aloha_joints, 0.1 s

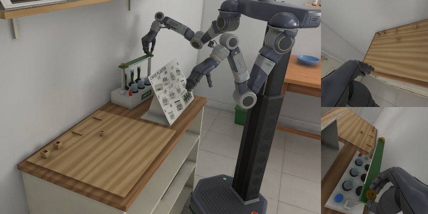R joints 80 60 -40 59 71 -96 -67, 412 -582 274, 0 0 -100, 87 50 0, 20, tips 14 29 124, 24 65 125, 6 63 124, -10 40 62, -21 39 56. L joints -13 26 1 126 -8 -115 5, 428 145 325, 0 0 -100, -100 0 0, 96, tips 15 12 123, 21 -106 124, 4 -106 125, -13 -107 122, -28 -104 102. Torso joints 776. Base. Camera 1070 1239 835, -34 -83 -45, -93 36 5
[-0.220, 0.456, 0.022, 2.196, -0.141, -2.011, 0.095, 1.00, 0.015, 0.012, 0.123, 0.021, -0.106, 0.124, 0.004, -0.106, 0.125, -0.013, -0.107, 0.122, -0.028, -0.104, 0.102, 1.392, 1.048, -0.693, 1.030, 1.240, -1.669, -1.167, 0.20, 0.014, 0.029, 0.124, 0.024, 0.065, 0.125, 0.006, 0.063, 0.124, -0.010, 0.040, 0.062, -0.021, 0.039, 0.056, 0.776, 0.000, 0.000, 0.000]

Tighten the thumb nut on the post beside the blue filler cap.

[-0.218, 0.456, 0.023, 2.192, -0.139, -2.008, 0.094, 1.00, 0.015, 0.012, 0.123, 0.021, -0.106, 0.124, 0.004, -0.106, 0.125, -0.013, -0.107, 0.122, -0.028, -0.104, 0.102, 1.455, 0.915, -0.689, 1.295, 1.035, -1.533, -0.713, 0.04, 0.017, 0.051, 0.117, 0.022, 0.054, 0.122, 0.006, 0.055, 0.121, -0.010, 0.040, 0.059, -0.021, 0.040, 0.054, 0.776, 0.000, 0.000, 0.000]
